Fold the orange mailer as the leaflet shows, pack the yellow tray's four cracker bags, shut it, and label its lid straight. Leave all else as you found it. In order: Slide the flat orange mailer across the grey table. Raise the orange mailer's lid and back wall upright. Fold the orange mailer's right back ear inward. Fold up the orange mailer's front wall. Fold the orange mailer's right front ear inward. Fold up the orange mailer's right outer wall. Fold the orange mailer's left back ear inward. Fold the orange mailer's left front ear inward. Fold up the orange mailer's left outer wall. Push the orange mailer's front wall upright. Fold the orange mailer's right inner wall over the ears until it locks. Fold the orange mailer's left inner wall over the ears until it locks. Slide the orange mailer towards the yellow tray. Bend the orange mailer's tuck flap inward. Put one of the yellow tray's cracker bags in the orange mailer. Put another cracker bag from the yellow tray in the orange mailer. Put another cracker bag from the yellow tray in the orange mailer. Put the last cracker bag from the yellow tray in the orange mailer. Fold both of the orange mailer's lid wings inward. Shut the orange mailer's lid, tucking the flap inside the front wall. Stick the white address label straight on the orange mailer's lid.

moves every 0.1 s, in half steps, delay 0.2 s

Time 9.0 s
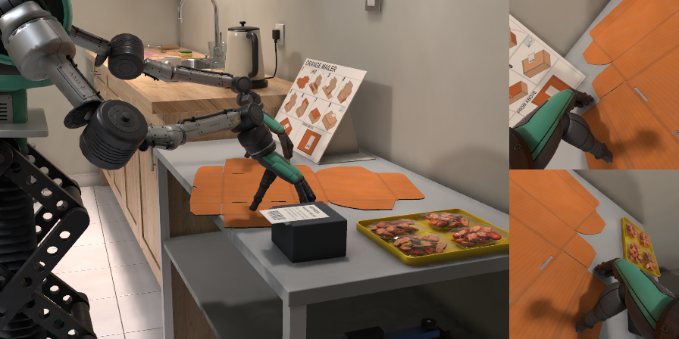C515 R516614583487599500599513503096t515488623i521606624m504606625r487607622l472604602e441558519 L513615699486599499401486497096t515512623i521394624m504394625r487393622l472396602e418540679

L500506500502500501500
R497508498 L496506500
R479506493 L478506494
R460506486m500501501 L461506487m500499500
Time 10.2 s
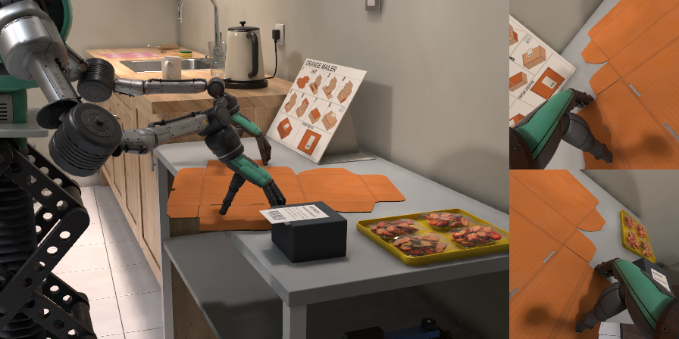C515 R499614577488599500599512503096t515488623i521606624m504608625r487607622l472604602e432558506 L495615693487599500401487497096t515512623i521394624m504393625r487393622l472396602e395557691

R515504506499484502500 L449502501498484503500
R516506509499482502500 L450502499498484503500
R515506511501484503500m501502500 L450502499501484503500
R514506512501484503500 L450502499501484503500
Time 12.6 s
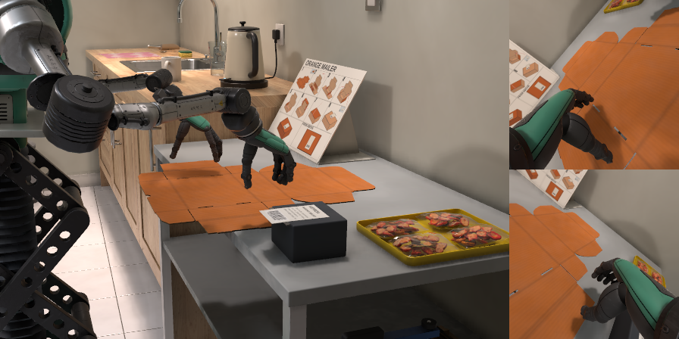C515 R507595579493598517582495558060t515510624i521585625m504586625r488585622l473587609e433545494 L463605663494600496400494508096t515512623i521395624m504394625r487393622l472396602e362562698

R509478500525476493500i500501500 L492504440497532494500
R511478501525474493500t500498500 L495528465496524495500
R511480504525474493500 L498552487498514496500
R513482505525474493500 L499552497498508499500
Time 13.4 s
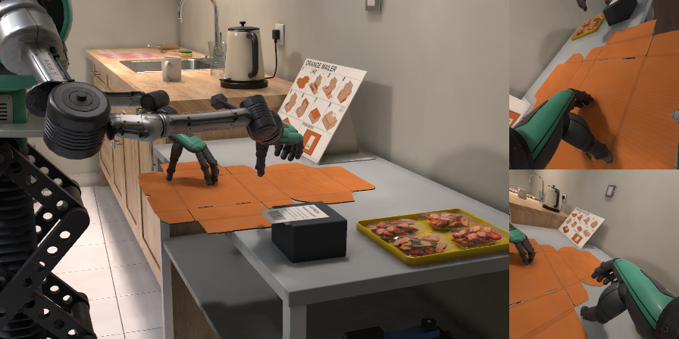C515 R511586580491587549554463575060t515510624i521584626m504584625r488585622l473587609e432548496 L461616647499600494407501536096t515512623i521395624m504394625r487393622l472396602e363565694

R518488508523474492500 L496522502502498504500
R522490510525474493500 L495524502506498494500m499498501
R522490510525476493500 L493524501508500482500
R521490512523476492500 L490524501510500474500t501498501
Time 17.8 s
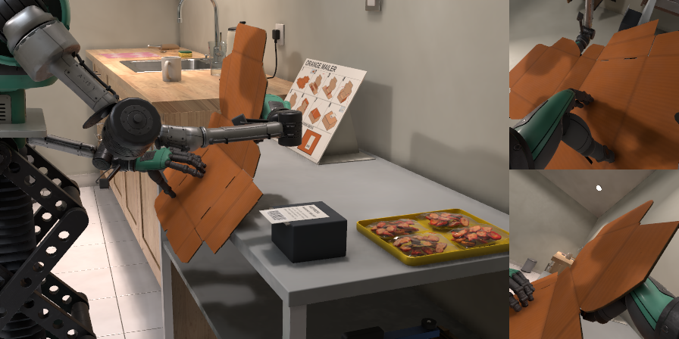C515 R504574622475560576497421562060t515509624i521584625m504584625r488585622l473587609e446559536 L459618645571568518433559545096t519513623i521395624m505394625r487393622l472396602e329574657

R495516502498496487500 L516516512489496540500t502496500m500508503
R496520502497498489500 L515516511489498540500t501496500
R498522503498498492500 L514518512489498540500t502496500e569476585
R498524503498498492500 L512518511488498541500t501496501m500507503e569476569
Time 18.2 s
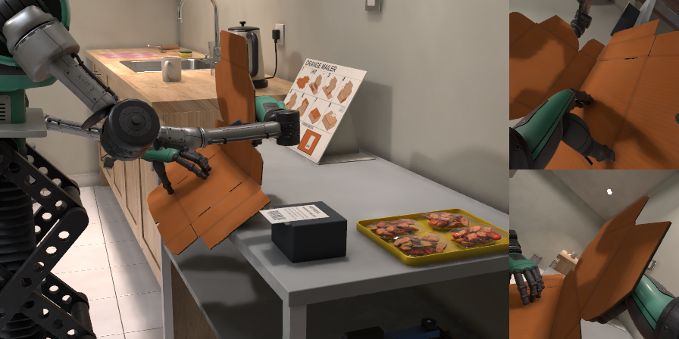C515 R502577621479563575487423562060t515509624i521584625m504584625r488585622l473587609e446560535 L459617645553584512420545541096t519512622i521395624m505395625r487393622l472396602e337571677

R496524502496498491500 L512520511488498541500t500496501e564480553
R495524504496498491500 L510522510487498539500m499506503e561484539
R495522504498498492500 L507522511489498540500t501495501
R495518504497498494500 L507524511489498540500m499505502
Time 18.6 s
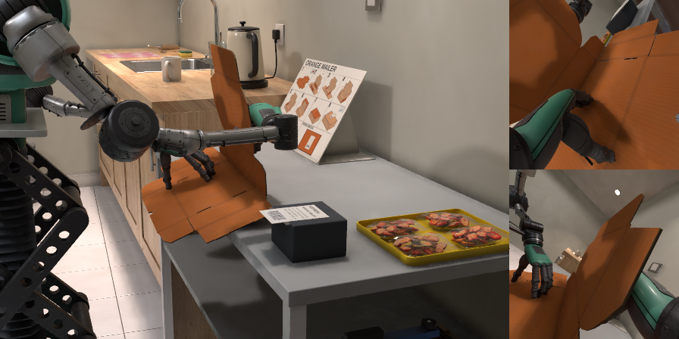C515 R501581622482566573480425563060t515509624i521584626m504584625r488585622l473587609e445560535 L460616645531595505412527538096t520513622i521395624m505395626r487393622l472396602e349566692

R495518504495498493500 L507524511490498538500
R491518504495498493500 L506524510488498537500t499496500
R481512501497500494500e487506479 L502524508491498527500m498505501
R470506497498500495500e478510467 Lt497496501
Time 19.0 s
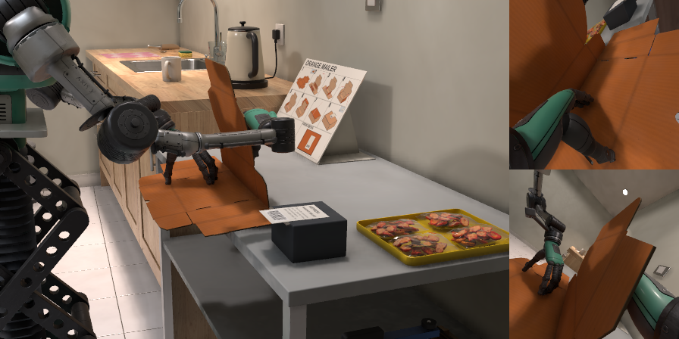C515 R499585622484569571474428564060t515509624i521584626m504584625r488585622l473587609e444561535 L461616646508600497407508536096t520512622i521395624m505395626r487393622l472396602e360563697

R462502494500500496500t501499500 Lt497496501m497504501
R465502494499502497500t502500500
R510502490502510504500 Lt497496501m497503501
R567506487505520512500t504501500
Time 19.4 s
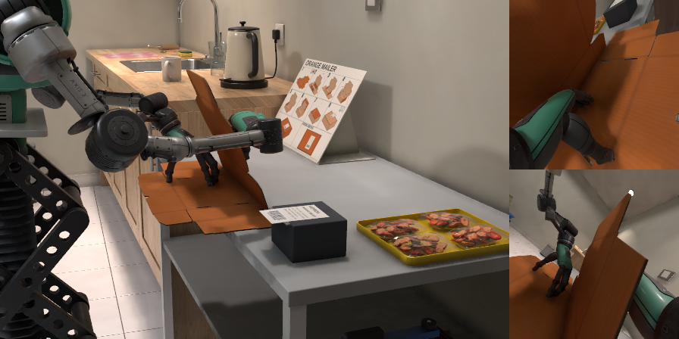C515 R492586621487570570471430565062t513508624i521584625m504584625r488585622l473587609e440563530 L461616646502600494407504536096t519511622i521395624m505395626r487393622l472396602e364562698

R594508489506526517500
R595510490506528517500 Lt497497500m498503501
R583512492506532513500
R567512495505534507500 Lt496497500
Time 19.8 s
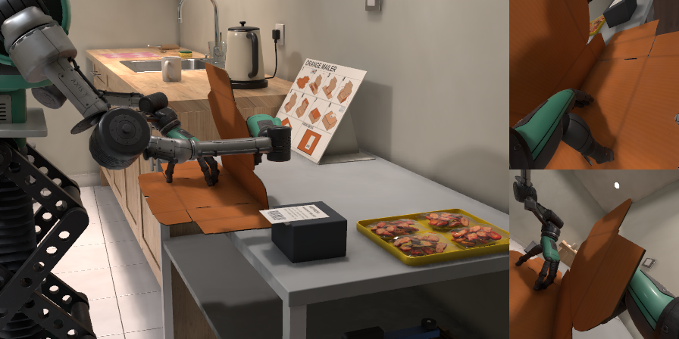C515 R505587619492566574487425565060t516509624i521584625m504584625r488585622l473587609e441563532 L461616646501600494407503536096t518511622i521395624m504395625r487393622l472396602e364562697

R562518496502536504500
R563524499499536502500 Lt495497501m497503502
R566530494496536500500t499500500
R565534486493534501500e503498506
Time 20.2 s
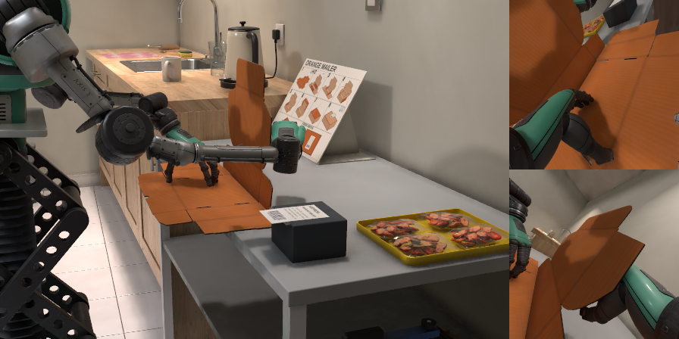C515 R520590617507564577507423563060t517509624i521584625m504584625r488585622l473587609e443563536 L461616646501600494407503536096t518511622i521395624m504394625r487393622l472396602e364562697

R566538469492532502500e509492500 Lt495496500m498502502
R567542451489530503500t499500500 L497524510
R547530462490520501500 L497502510502496504500t494497500
R521512487 L496476507502492501500m498502501
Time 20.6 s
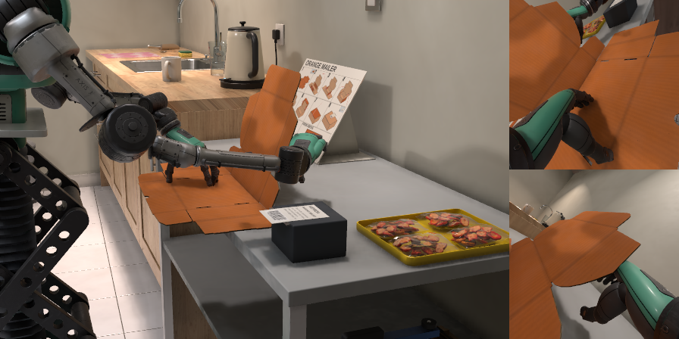C515 R534598611523568570524426564060t516509624i521584625m504584625r488585622l473587609e444562538 L461616646501600494407503536096t517511622i521395624m504394625r487393622l472396602e364563697

L498466492499484493500t499501501
L496474475501476487500t502503501m501499499
L492488457501472482500t503503501m502498499
L493492443502472480500t502502500m502498499
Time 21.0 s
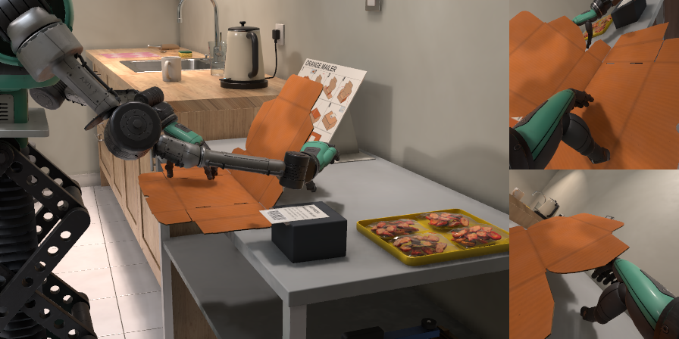C515 R539601608527570566528429565060t515509624i521584625m504584625r488585622l473587609e445561538 L461612645505600495404507528096t512509623i521395624m502396627r487393622l472396602e362563697

L493496432501474482500
L492498424501474482500t501501500
L496498447501482487500
L498498478
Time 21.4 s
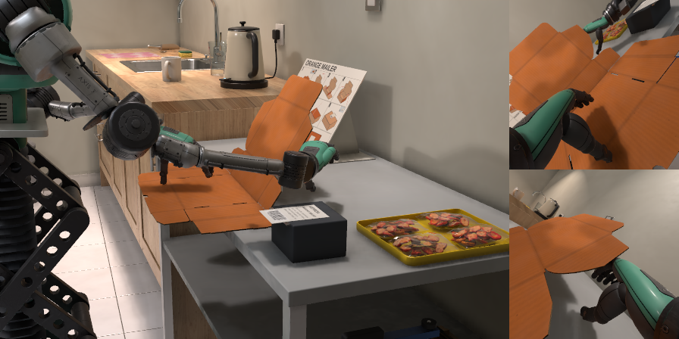C515 R538600608527570566528429565060t515509624i521584625m504584625r488585622l473587609e445561538 L460610632519598498402519507096t515512623i521395624m504394626r487393622l472396602e355572684

hold
hold
hold
hold
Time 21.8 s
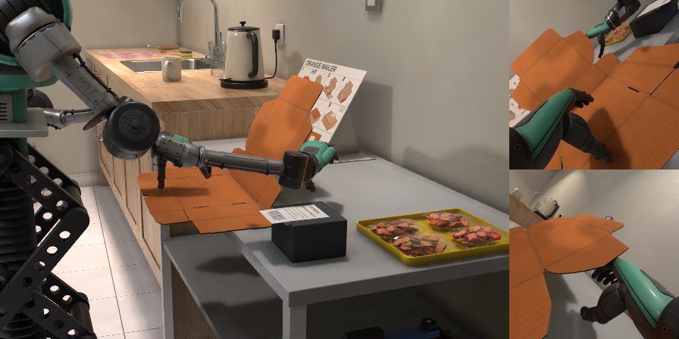C515 R538600608527570566528429565060t515509624i521584626m504584625r488585622l473587609e445561538 L459610627524597499403524502096t515512623i521395624m504394626r487393622l472396602e353575676

Lt502499501i500498500
Lt525486502i501490496m500494499r500498500
Lt552454494i503478488m500485497r499489496l498497498
Lt557425475i504472481m500470490r497476488l495493495
Lt528410456i504475481m500463481r496472483l491486489
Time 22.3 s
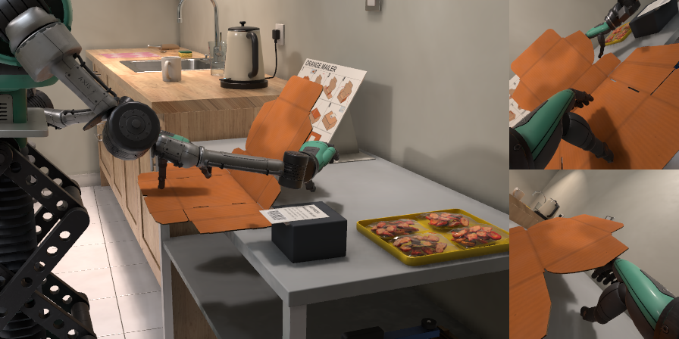C515 R538600608527570566528429565060t515509624i521584625m504584625r488585622l473587609e445561538 L459610627524597499403524502096t522510624i521391623m504393625r487393622l472396602e353575676

Lt489425457m501474484l490484486
Lt476456474m501485488r498488490l493489489
Lt487484489i501498498m500493493r499492492
Lt493494495r499494494l499499499
